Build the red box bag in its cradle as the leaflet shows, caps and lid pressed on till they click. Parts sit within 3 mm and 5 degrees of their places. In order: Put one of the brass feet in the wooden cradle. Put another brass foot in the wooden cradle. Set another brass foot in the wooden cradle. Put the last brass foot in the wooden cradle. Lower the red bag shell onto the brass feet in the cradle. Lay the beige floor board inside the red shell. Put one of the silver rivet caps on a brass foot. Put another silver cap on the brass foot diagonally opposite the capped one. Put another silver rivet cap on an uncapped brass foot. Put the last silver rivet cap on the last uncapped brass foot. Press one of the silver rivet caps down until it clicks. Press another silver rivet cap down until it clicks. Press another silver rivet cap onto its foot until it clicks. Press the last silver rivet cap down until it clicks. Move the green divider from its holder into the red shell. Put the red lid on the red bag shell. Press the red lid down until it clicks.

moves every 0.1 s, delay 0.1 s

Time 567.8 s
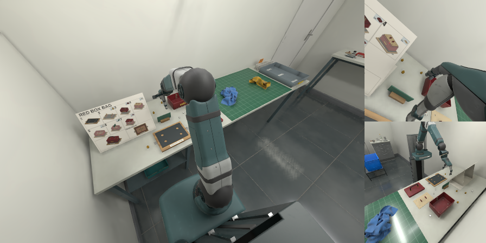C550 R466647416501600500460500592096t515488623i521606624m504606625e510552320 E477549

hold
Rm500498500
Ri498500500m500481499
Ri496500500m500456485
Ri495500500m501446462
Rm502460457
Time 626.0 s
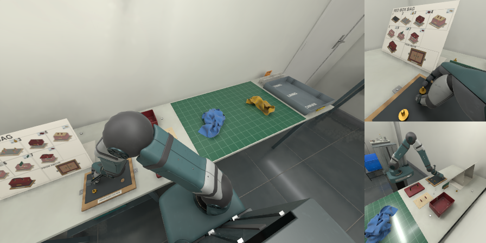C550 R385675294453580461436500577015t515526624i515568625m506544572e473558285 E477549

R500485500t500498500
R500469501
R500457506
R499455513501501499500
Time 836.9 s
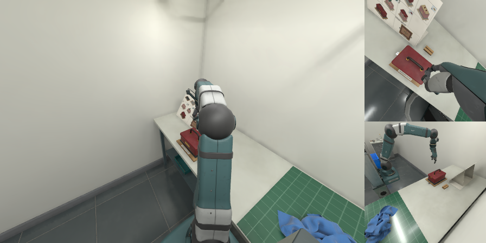C535 R516615404447580471570560539000t533578594i529610621m505540564e522551316 E467535

Rt496470526i496498502m500499522
Rt491443531i494493503m499526552
Rt485424520i494494503m499559554
Rt486441505i496498501m499557534
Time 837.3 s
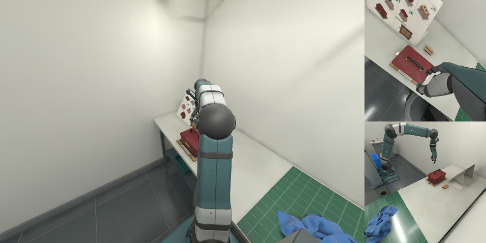C535 R516615404447580471570560539025t527537624i524606624m505550606e522551316 E467535

Rt491466496m500534508
Rt496485496m500518499
Rm500511499
hold
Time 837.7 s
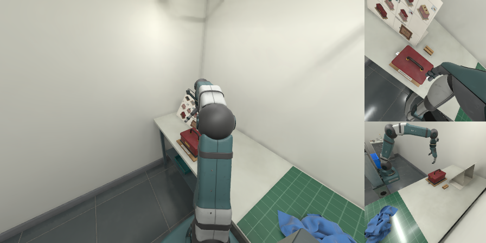C535 R516615404447580471570560539096t516490624i521605624m504602625e522551316 E467535

hold
hold
hold
hold
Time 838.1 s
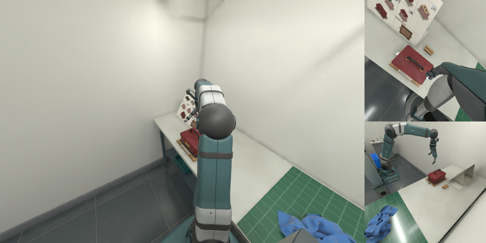C535 R516615404447580471570560539096t515488623i521605624m504606625e522551316 E467535

hold
hold
hold
hold
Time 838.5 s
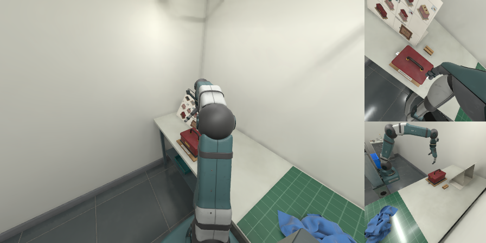C535 R516615404447580471570560539096t515488623i521605624m504606625e522551316 E467535

hold
hold
hold
hold
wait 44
done
